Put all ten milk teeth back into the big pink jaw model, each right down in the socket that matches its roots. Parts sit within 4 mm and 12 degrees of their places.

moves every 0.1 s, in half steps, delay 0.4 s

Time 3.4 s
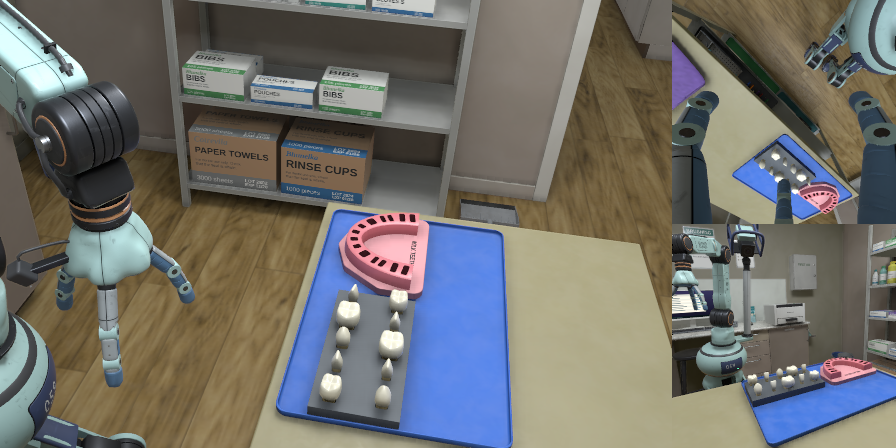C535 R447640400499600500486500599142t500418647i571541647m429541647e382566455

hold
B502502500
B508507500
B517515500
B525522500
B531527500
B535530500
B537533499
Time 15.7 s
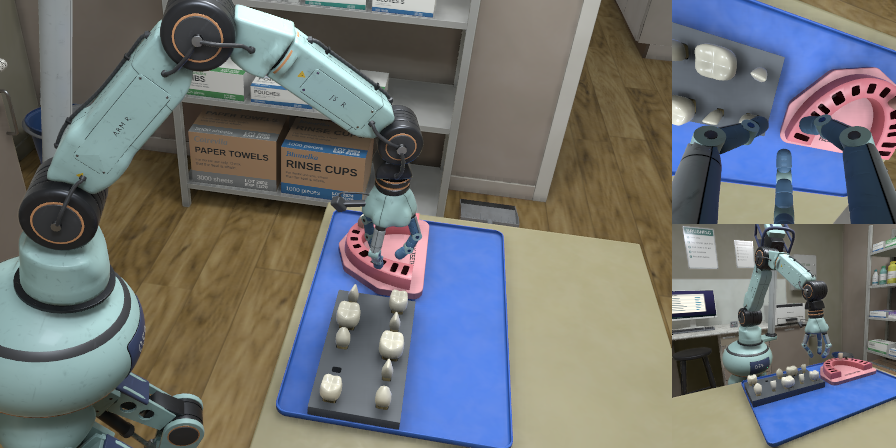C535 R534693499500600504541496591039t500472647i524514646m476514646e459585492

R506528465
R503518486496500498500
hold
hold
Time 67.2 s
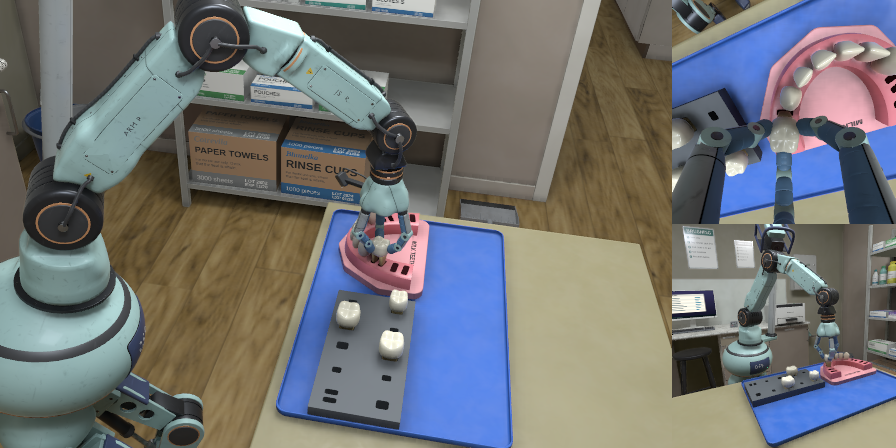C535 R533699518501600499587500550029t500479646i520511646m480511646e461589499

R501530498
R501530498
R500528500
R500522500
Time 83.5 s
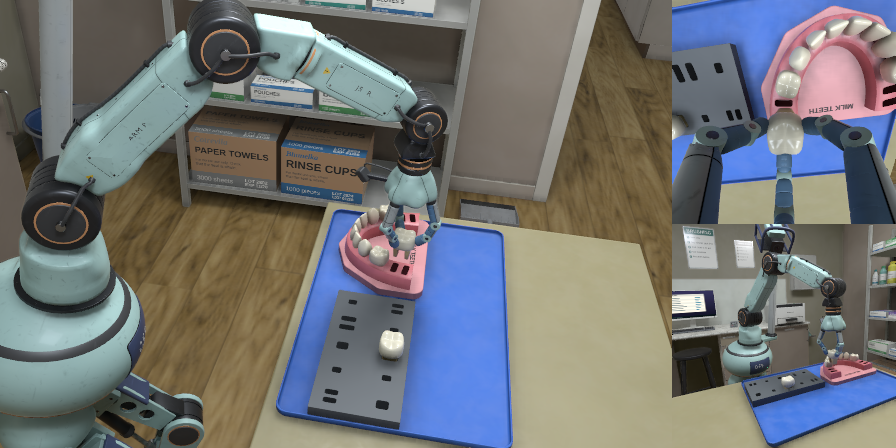C535 R543691513499600500574501568037t500474646i524515646m477513646e466592498

R498530499
R498526499
R500520500
R500518500
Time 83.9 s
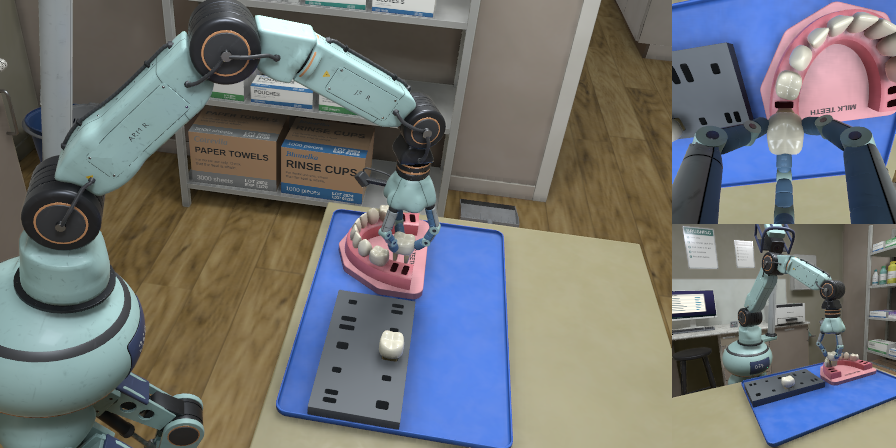C535 R543694513500600500574500567037t500474646i524515646m477513646e466593498

R500518500
R500520500
R500522500t500517493i480486490m517490492
R500524500500502500500t500519492i478485488m519489490
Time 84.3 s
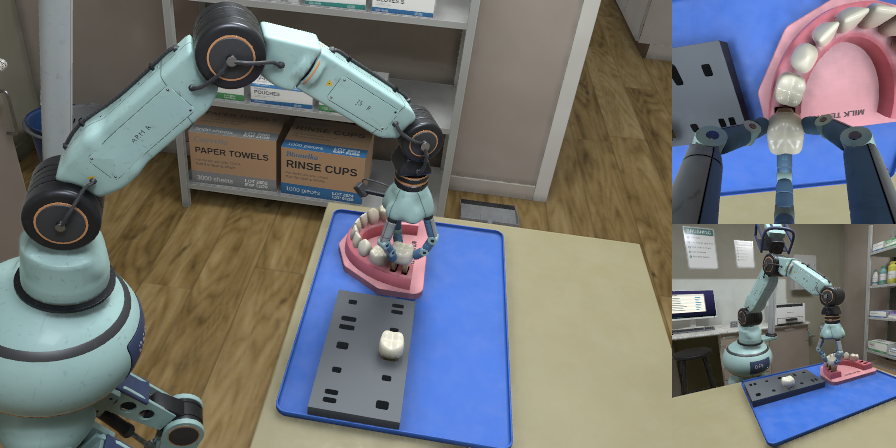C535 R543699513500600500574500567037t500474646i524514646m478514646e468594498

R500526500t500521490i475483486m522487488
R500526500t500522490i474483485m523487488
R500524500
R499522502
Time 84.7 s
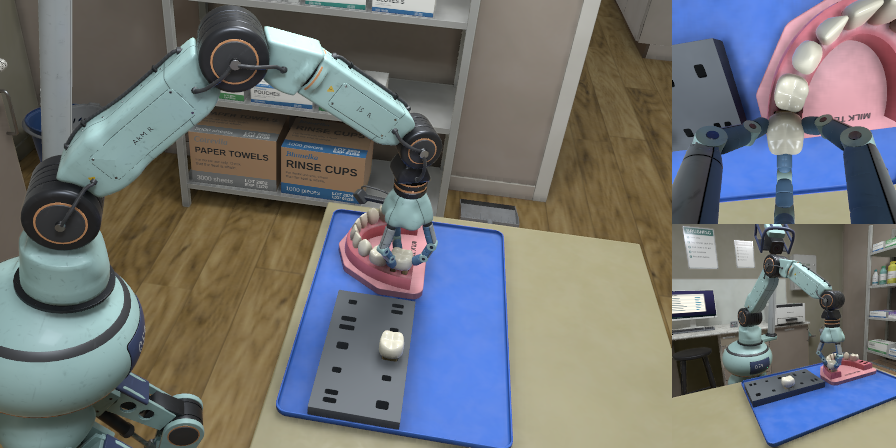C535 R543703513500600500574500567037t500475646i524515646m477514646e469596498

Rt500521490i474484486m523486487
hold
hold
R500512500t500511496i486491494m512493495
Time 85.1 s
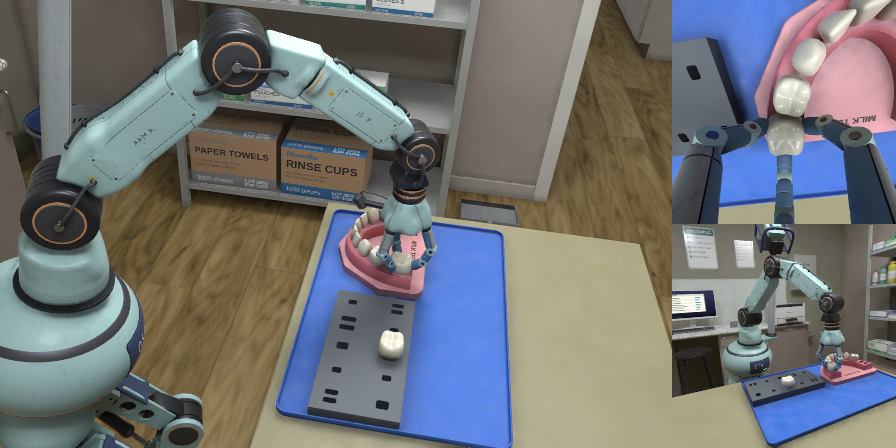C535 R543705512501600500575499566037t500475646i524515646m478514645e470597498

R500504500t500500501i499500500m500500501
R500502500t500498500i502501500m498501500
R499500502t500496500i503502500m497502500
R499488502t500489500i509505500m491505500
R500472500t500484500i512506500m486508501
R500460496t500488500i509504500m490506501
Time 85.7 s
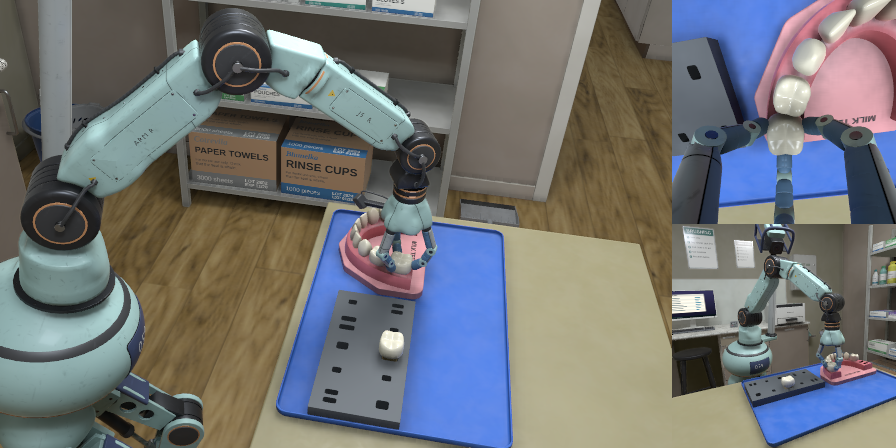C535 R543705513500600500575500566038t500474646i524515646m477514645e470597498

R498458486t500495500i504501500
R494462463m499500500
R490468439500502500500
R487478418
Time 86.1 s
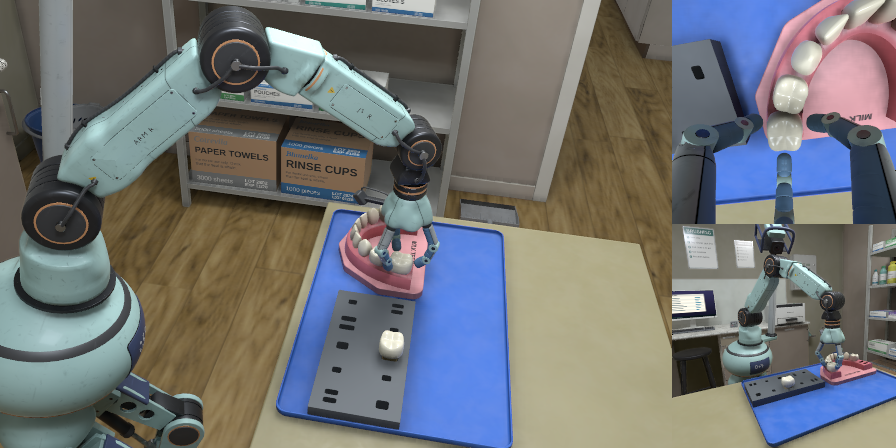C535 R543702513500600500575500566058t500463646i532520646m469518646e469596498

R484488405
R484496401
R484500401
R483506403499502502500
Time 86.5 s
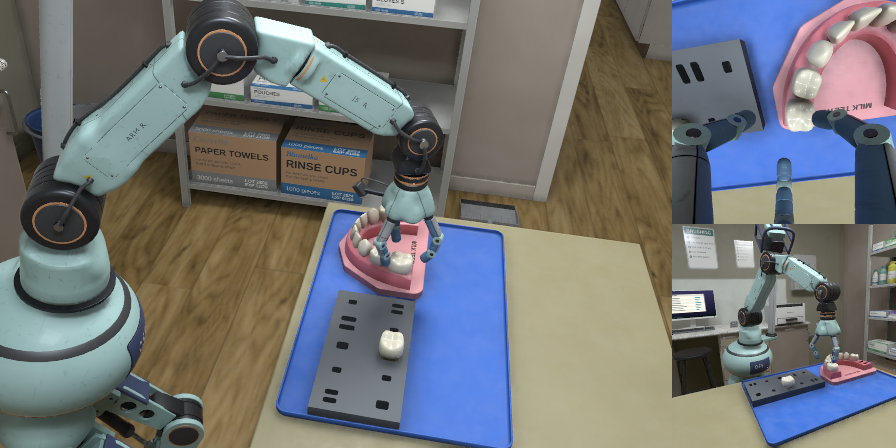C535 R542694505500600500575500566068t500458646i536521646m464521646e465591495

R485510403
R486518411498502499500
R487524422498502499500
R491528451
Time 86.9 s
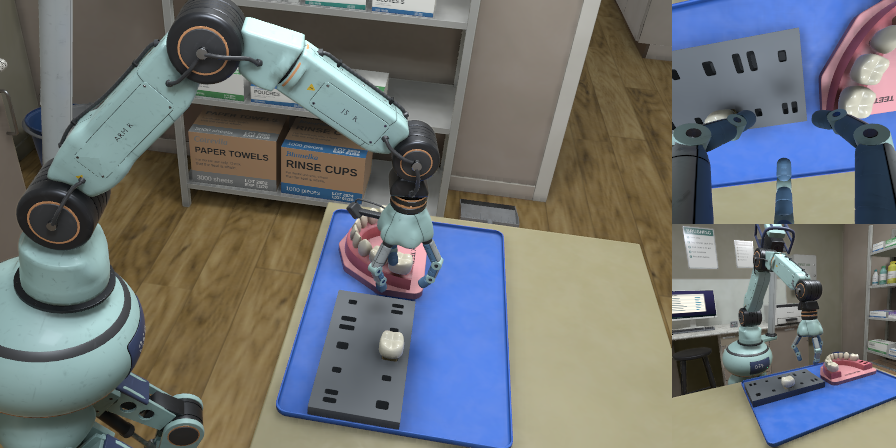C535 R538692484500600501575499566068t500458646i536521646m464521646e462588486

R496528476
R498518490
hold
hold
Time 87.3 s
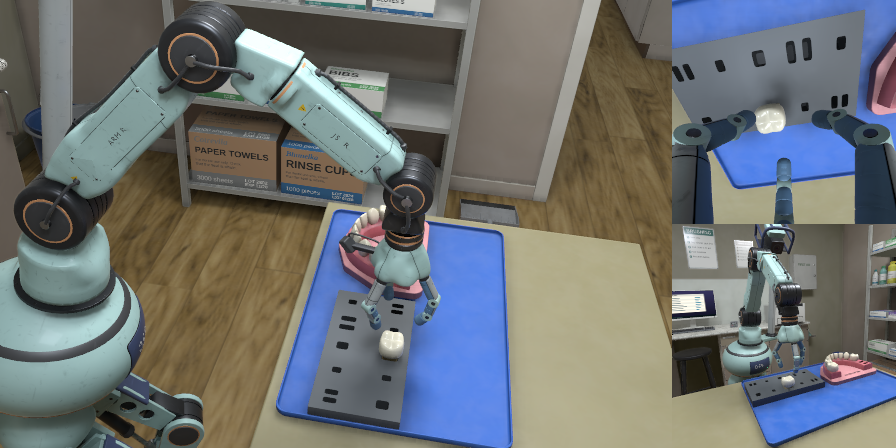C535 R536696465500600501576499565068t500458646i536521646m464521646e462588479

hold
R502508501t500505500i496498500m504498500
R502518501
R502524501t500505500m504498500
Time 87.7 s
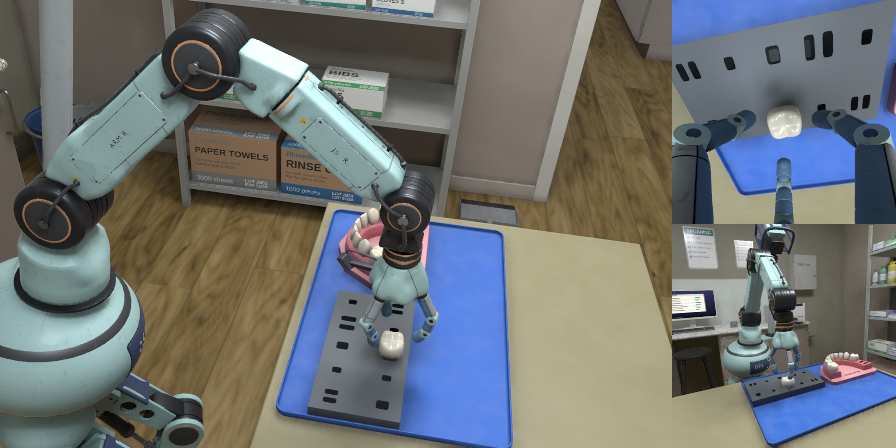C535 R535700462500600500576500564068t500458646i536521646m464521646e464590478

R500528500t500505500i496498500m504498500
R500526500t500505500i496498500m504497500
R500522500t500505500i496498500m504497500
R500512500t500505500i496498500m504498500
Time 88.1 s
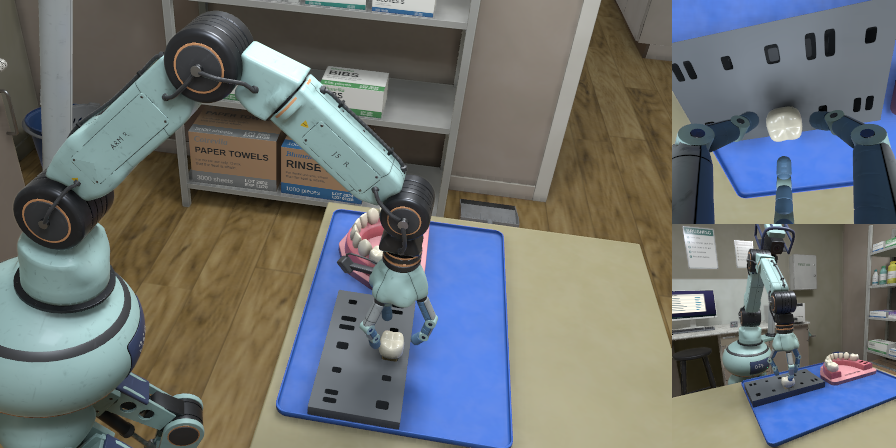C535 R535702462500600500576500564061t500462646i533519646m467519647e464591478

Rt500505500i497498500m504498500
Rt500505500i497498500m504498500
Rt500505500i497498500m504498500
Rt500499500i497498500m504498500
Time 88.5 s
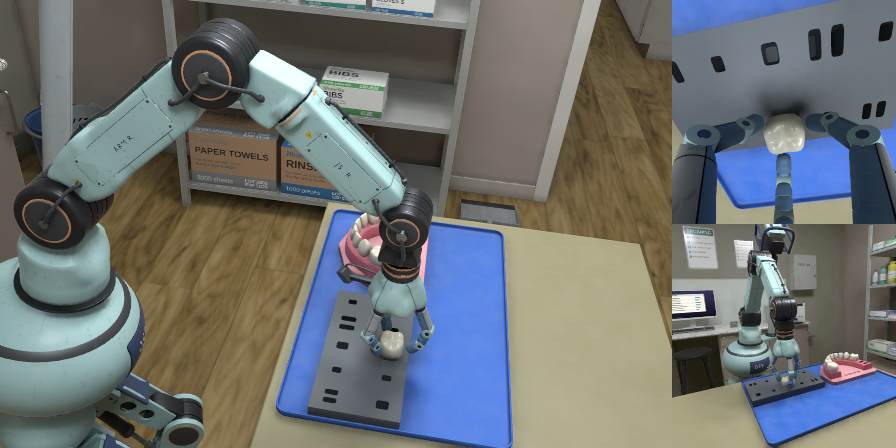C535 R535707462500600500576500564050t500468646i529517646m471516646e467593477

Rt500504499i496498499m504497499
Rt500513495i486492494m514492494
Rt500521491i477487489m523487488
Rt500522490i474485486m526485485
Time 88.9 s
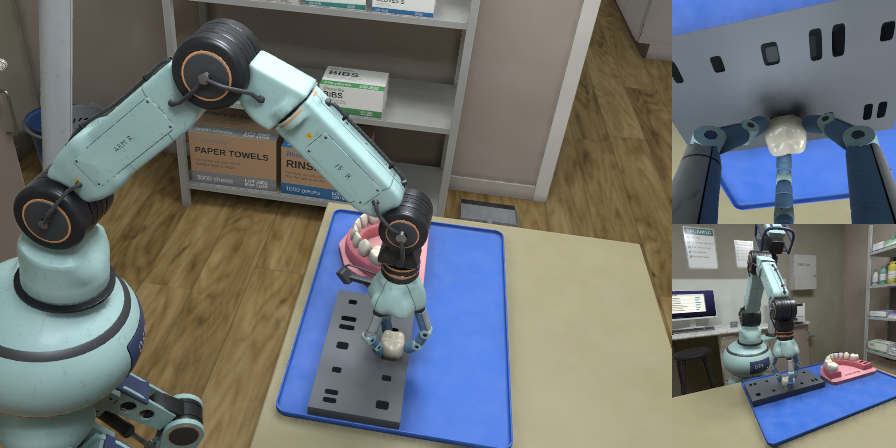C535 R535707462500600500576500564042t500472647i526515646m475515647e467593477

R502490501
R502482501m525485486
R500476500i475485487
R500472500499502502500
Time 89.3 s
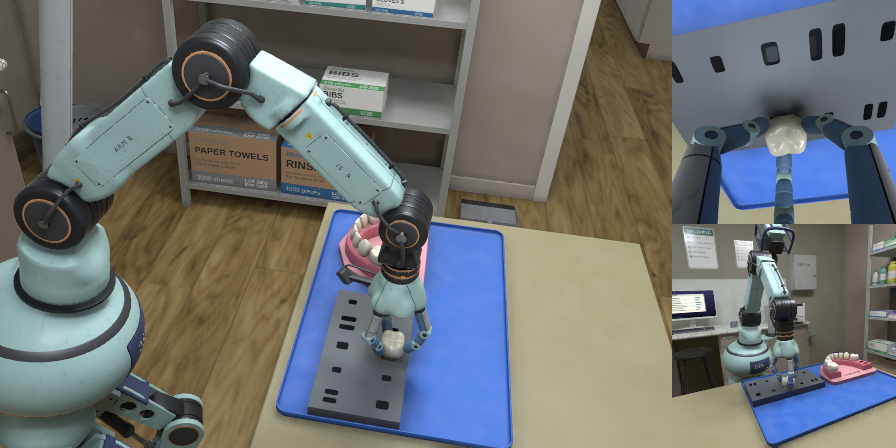C535 R535707462500600500576500564039t500474646i525515646m477514646e467593477

R499462502499510502500
R502454510502518501500
R505450531502528501500
R509454554500534500500
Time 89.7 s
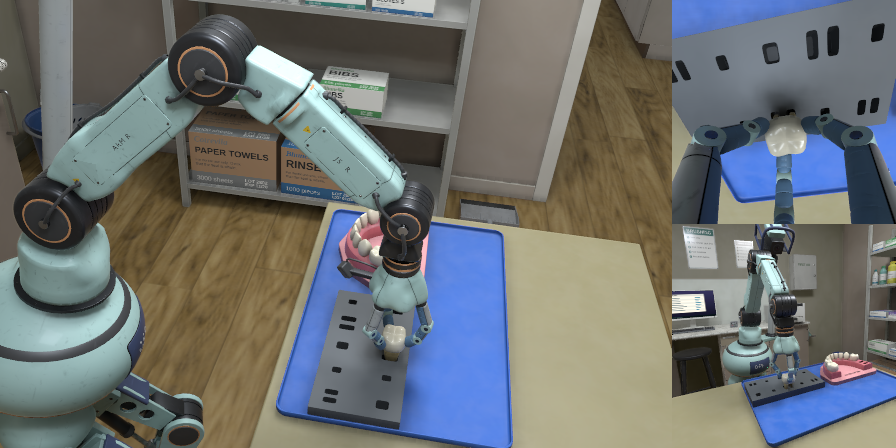C535 R535703462500600500577500564038t500474646i525514646m477513646e466592477

R512462575500536500500
R514470589500536500500
R515478597500536500500
R517484597502538501500
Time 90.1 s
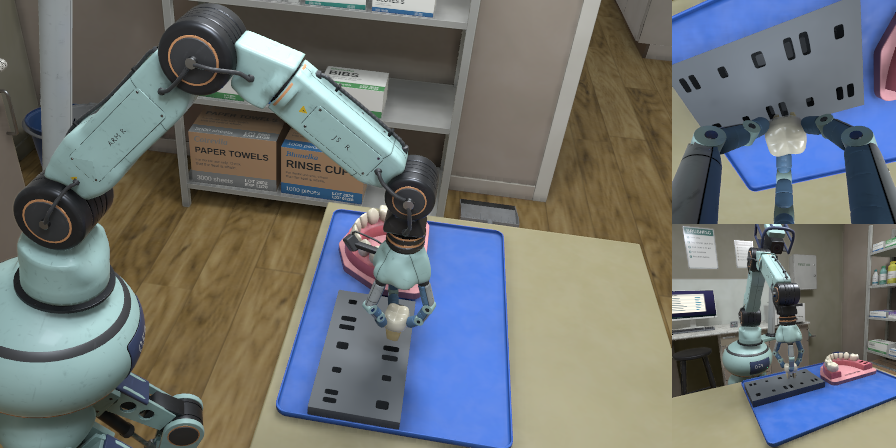C535 R536693466499600500586501551038t500474646i525514646m477513646e462588479

R517488597502538501500
R517492597500536500500
R517492597501536498500
R515494597503536499500
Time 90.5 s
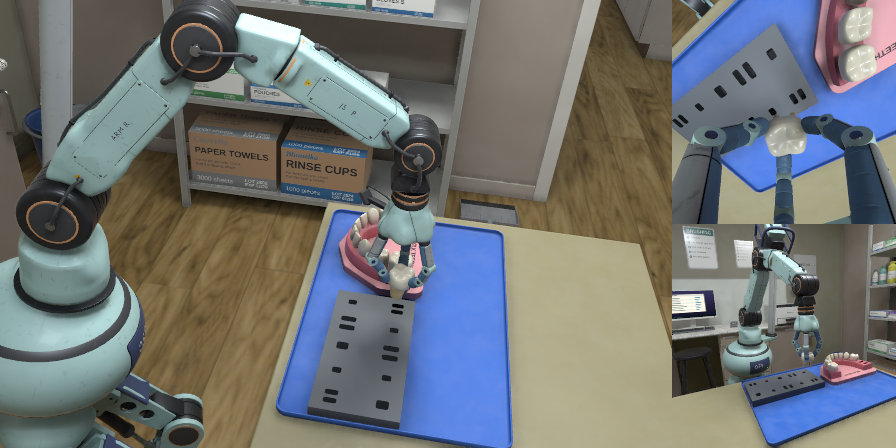C535 R539687486499600499597501526038t500474646i525514646m477513646e461587486

R515496597502536501500
R517498597502538501500
R517500597500536500500
R516500599501536498500
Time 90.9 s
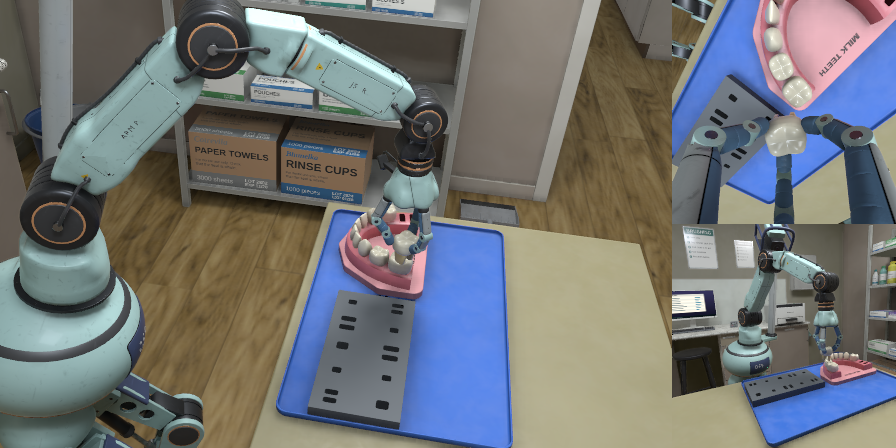C535 R542685507500600499600500498038t500474646i525514646m477513646e463589494

R516502599503538499500
R515506597502538501500
R516512590500536500500
R515516583500536500500
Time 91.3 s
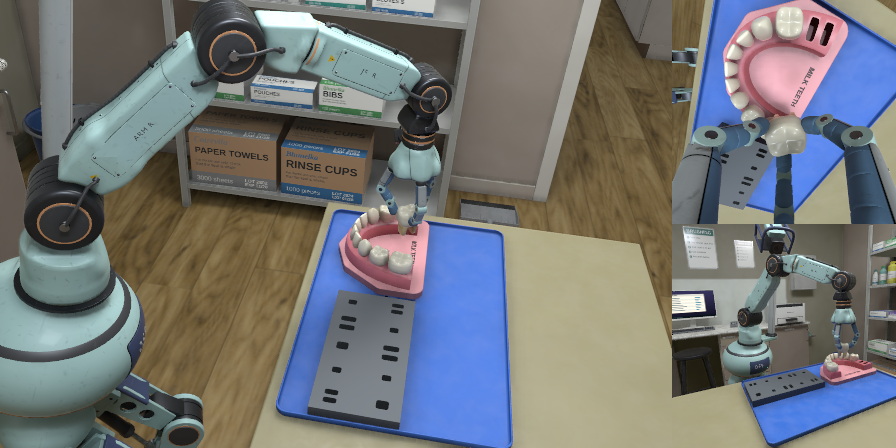C535 R546685528499600499596501471038t500474646i525514646m477513646e467595503

R509520558501530498500
R506522532501522498500
R502514514503512499500
hold
